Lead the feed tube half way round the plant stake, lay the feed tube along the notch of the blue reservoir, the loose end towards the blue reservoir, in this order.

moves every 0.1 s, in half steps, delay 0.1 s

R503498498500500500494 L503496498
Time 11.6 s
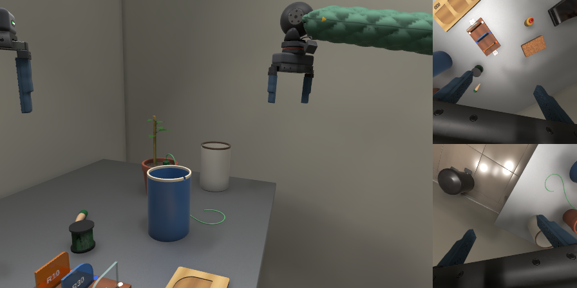C513 R551513444500600500410500456110e665473390 L418514339500600500410500456110e391476215

R491500489
R473506477500500500486
R453510466
R441514458500500500489
R432516452
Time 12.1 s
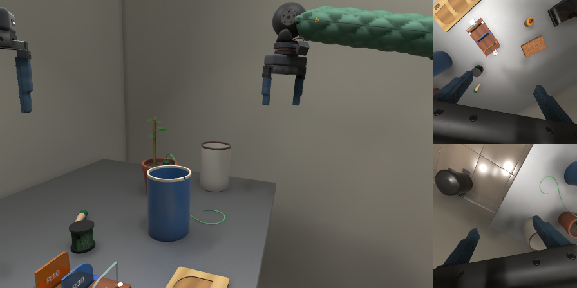C513 R541515438500600500410500456085e659474392 L419513339500600500410500456110e391475216

R426518446501500502489
R421518442
R422518444500500500490e423510508
R420520441e418510507
R422520444498500501489e417514505
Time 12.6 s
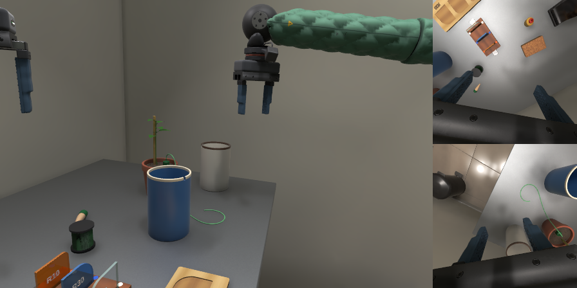C513 R520521424501600500410501456064e643475394 L418513339500600500410500456110e391475216

R422522444e417516502
R421524442501500502490
R418524442
R422526444500500500492
R428536447
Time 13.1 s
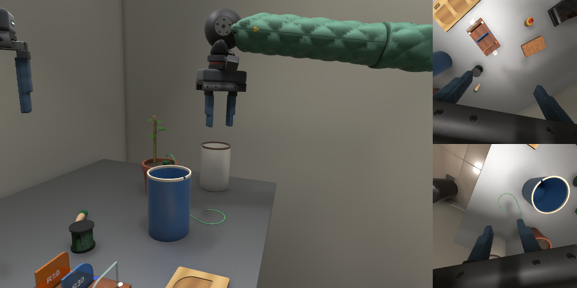C513 R495529408501600500410501456035e624478394 L418513338500600500410500456110e391475216

R435544452
R451554463 L504496499
R474558479
R492554491
R499546496499500503497
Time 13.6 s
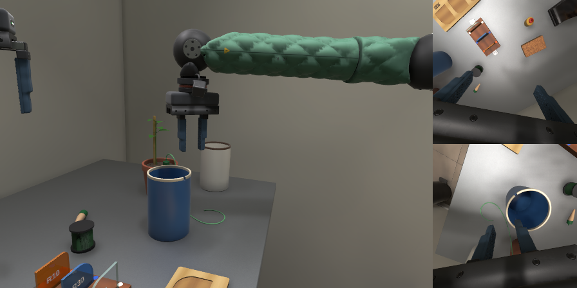C513 R486543401501600500410501456035e613485393 L418514339500600500410500456110e391475216

R503526498
R504510499
hold
hold
hold
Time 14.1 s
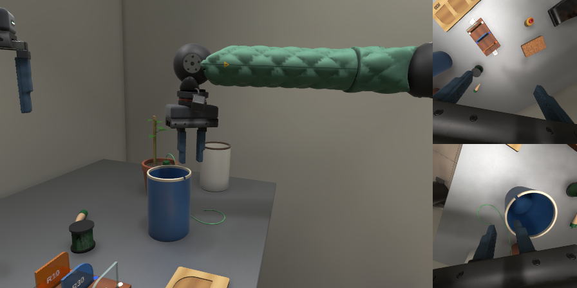C513 R486547401500600500410500456032e613488393 L418513338500600500410500456110e391475216

hold
R503496498
hold
hold
R505494497
hold
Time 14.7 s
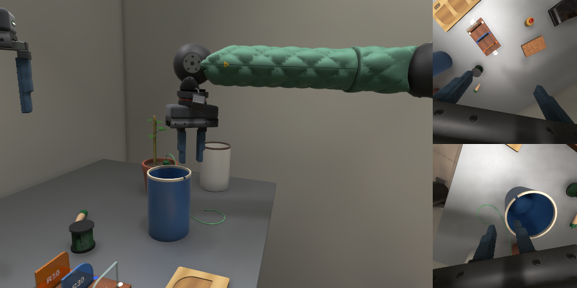C513 R486546401500600500410500456032e613488393 L419513339500600500410500456110e391475216

hold
R503496498
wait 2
R503504501
R502516499
R500530500
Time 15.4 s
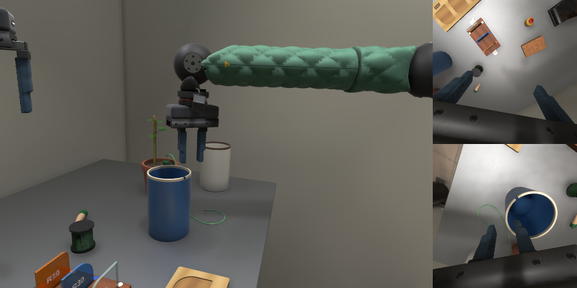C513 R486549401500600500410500456032e613488393 L419513339500600500410500456110e391475216

R500536500
R500536500
R500532500
R500526500
R502522499
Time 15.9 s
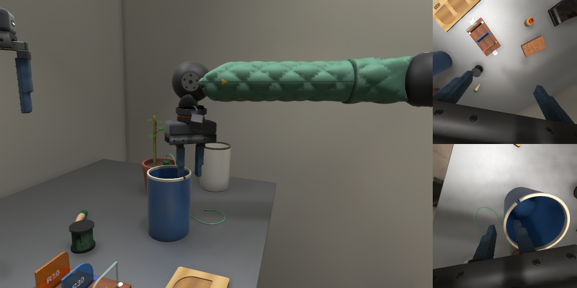C513 R485557401500600499410500456032e612493392 L418514339500600500410500456110e391475216

R502512499
hold
hold
R503496501500500500468
hold
hold
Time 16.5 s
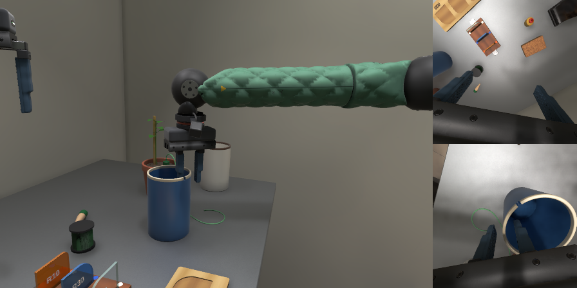C513 R485559401500600499410500456024e612494392 L419513339500600500410500456110e391475216

R503496498
hold
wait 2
R503494498
R503490498
R502486499
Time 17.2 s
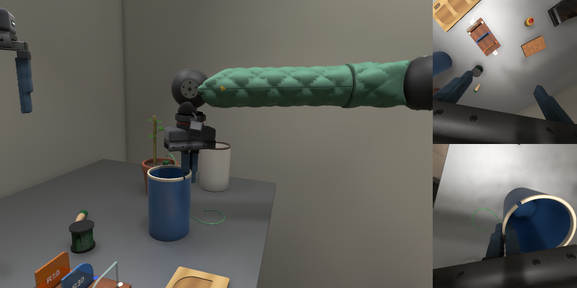C513 R485559401501600500410501456005e612494392 L419514339500600500410500456110e391475216

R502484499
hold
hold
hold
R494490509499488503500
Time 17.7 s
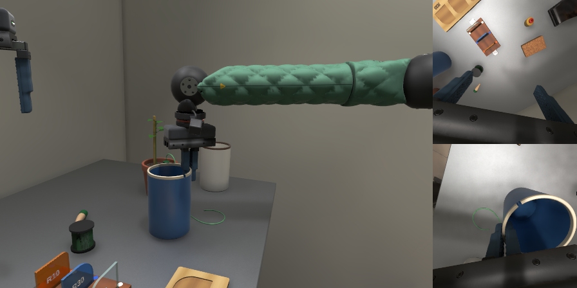C513 R485558401501600500411500455005e612493392 L419513339500600500410500456110e391475216

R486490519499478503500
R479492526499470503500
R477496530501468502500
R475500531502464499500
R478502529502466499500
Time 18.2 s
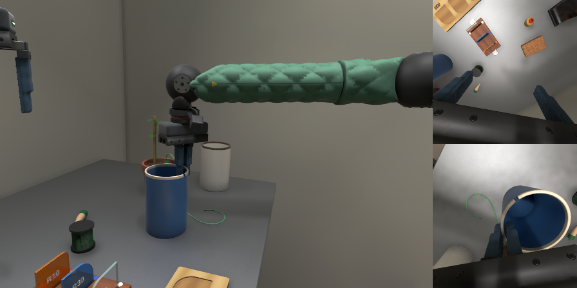C513 R479557408500600500425500434007e606493391 L419513339500600500410500456110e391475216

R480504528500470500500
R487506523501478502500
R491510516501484502500
R495514511500490500528
hold
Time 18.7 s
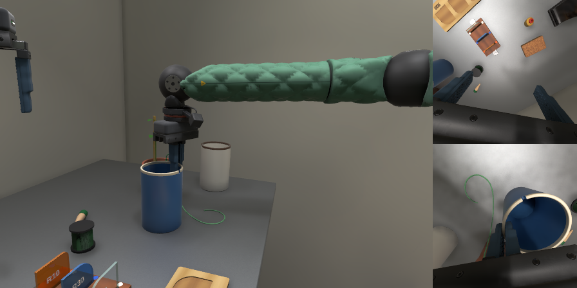C513 R475558414501600499440500420013e600493390 L419513338500600500410500456110e391475216

hold
hold
hold
R505492497
R503494498501500502500
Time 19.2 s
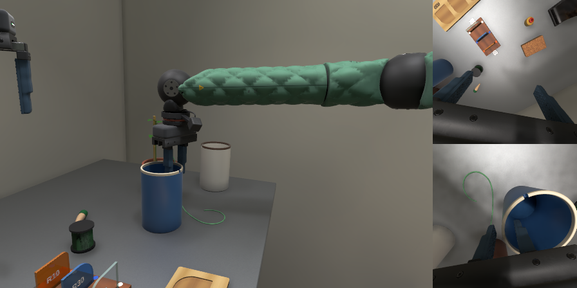C513 R475559414500600499439500420033e600494390 L418514339500600500410500456110e391475216

hold
hold
hold
hold
hold
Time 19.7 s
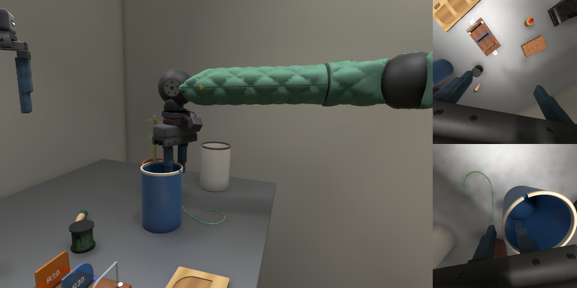C513 R475560414500600500439500420033e600494390 L418514339500600500410500456110e391475216

R504496499
hold
R502498499
R502498499
hold
R504484499
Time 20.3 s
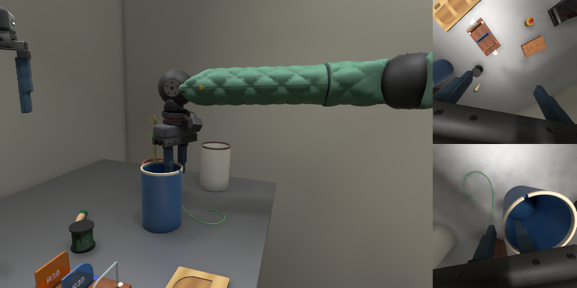C513 R475560414500600500439500420033e600494390 L418513339500600500410500456110e391475216

R503462498
R502436499
R503420498
R523426506500498500500
R560444518500494500500
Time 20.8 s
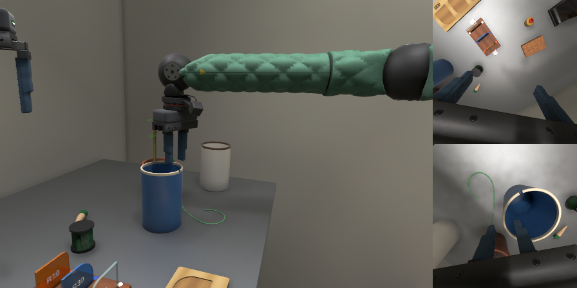C513 R476545415500600500440500420033e602486390 L418513338500600500410500456110e391475216

R588474528500492500500
R601494533500490500500
R591524528500490500500 L504496499
R573556523500492500500e542528506
R550582514499494498500
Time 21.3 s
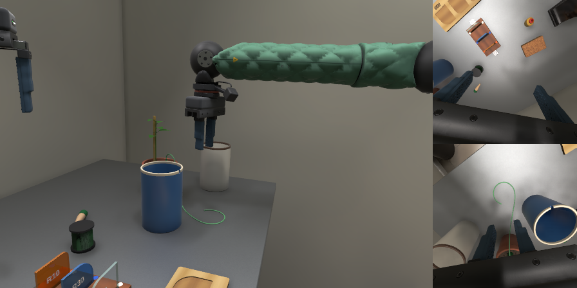C513 R497545421499600500446500416033e623487394 L419513339500600500410500456110e391475216

R529594507499496498500
R514598503500498500500 L501498497
R508598502500498500500
R506586498500498500500
R506572498501498502500
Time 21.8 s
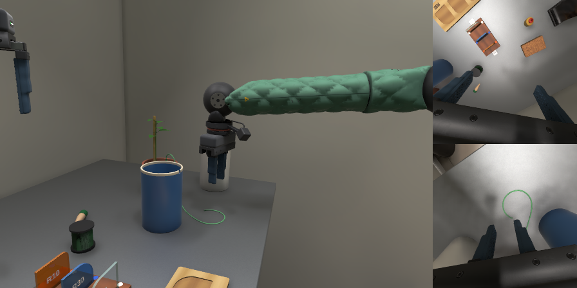C513 R502571423501600499449500414033e625499393 L418514338500600500410500456110e391475216

R503556498501498502500 L504494499
R502544499
R502528499
hold
hold
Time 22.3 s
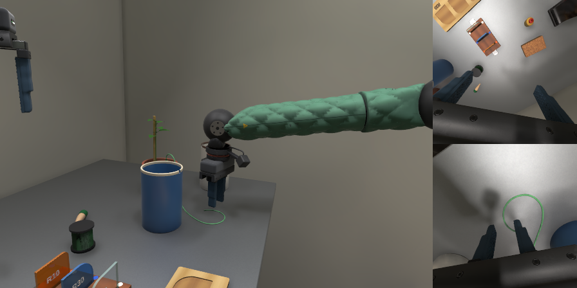C513 R502584423500600500450500414033e624505392 L418513339500600500410500456110e391475216

R502496499
hold
R502500499
R502504499
R503508498
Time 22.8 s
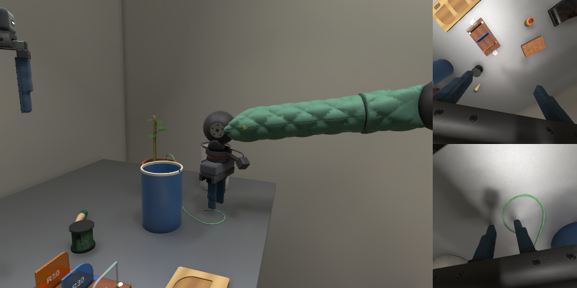C513 R502585423500600500450500414033e624505392 L418513339500600500410500456110e391475216

R503508498
R503508501
R502508499
R502506499
R503506498
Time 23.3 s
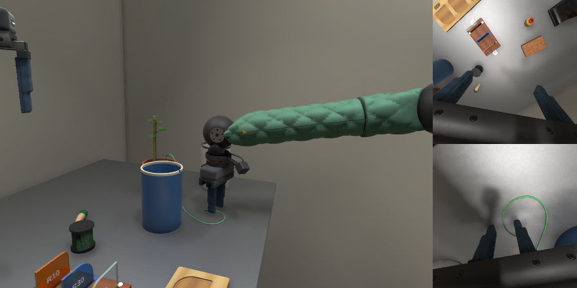C513 R502588423500600500450500414033e624507392 L418513339500600500410500456110e391475216

R504506499
R503506501
R502506499
R503496498
hold
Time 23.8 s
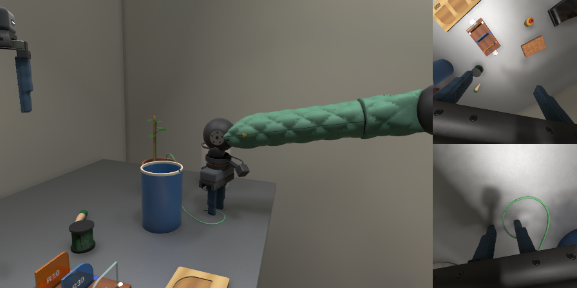C513 R503589423500600500450500414033e623507392 L419513338500600500410500456110e391475216

hold
R502498499
hold
hold
R502496499500500500467
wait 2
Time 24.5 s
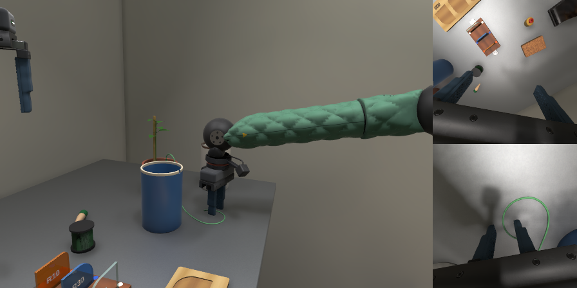C513 R502589423500600500450500414022e623507392 L418513339500600500410500456110e391475216

hold
hold
hold
hold
hold
R502474499
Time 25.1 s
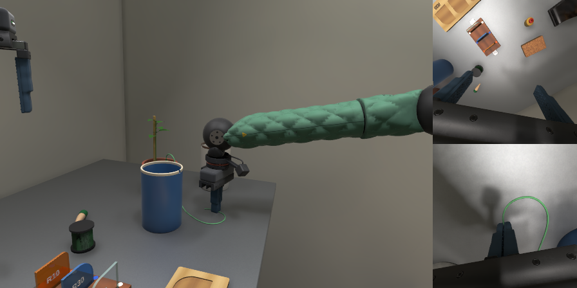C513 R502588423500600500450500414001e623507392 L418513339500600500410500456110e391475216

R502450499
R502426499
R503412498
R503396501500502500500
R502388506
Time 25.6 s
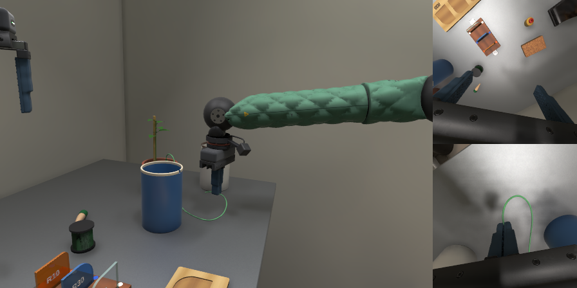C513 R502570423500600500449500414001e626498393 L418513338500600500410500456110e391475216

R498386511
R493388519500502500500
R491396526
R489404531500502500500
R491416530
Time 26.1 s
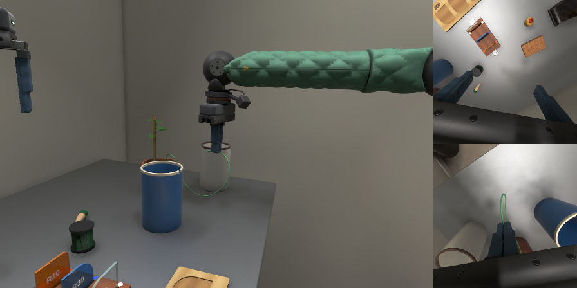C513 R500542429500600500448500415001e623485394 L418513339500600500410500456110e391475216

R492434524
R496460512
hold
R504496499
hold
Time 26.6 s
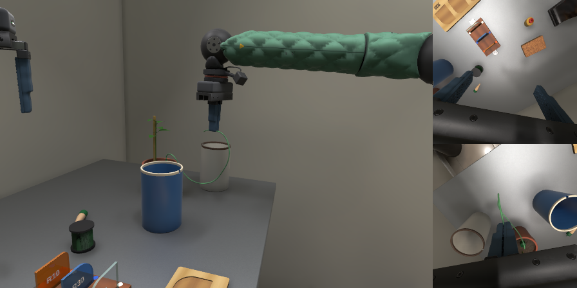C513 R498533432500600500448500415001e620481394 L418513339500600500410500456110e391475216

hold
hold
R491492523506502506500
R480486549514502510500
R472480567519502514500
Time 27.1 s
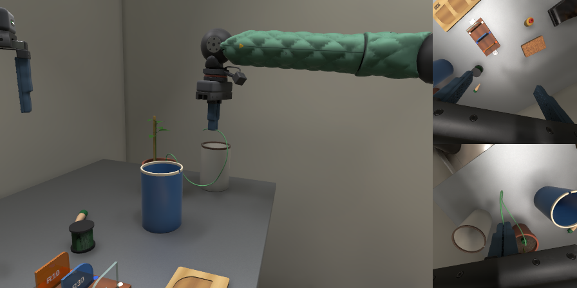C513 R496532438497600505447502415001e619480393 L418513338500600500410500456110e391475216

R468478574521500517500
R463476585525500519500
R457476594529502522500
R448476599530502523500
R443476598530502523500
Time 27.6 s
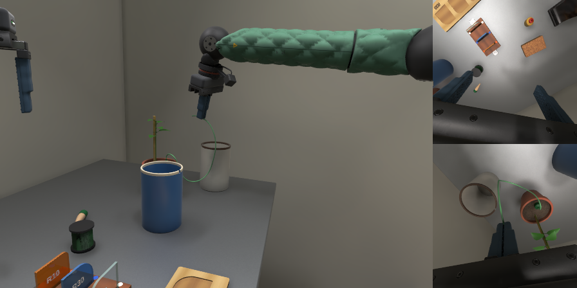C513 R485527461480594526445511417001e612479392 L419513339500600500410500456110e391475216

R433480590527502523500
R420486582526502521500
R408492561523502521500
R400494538521500520500
R396494507519500521500 L503496498
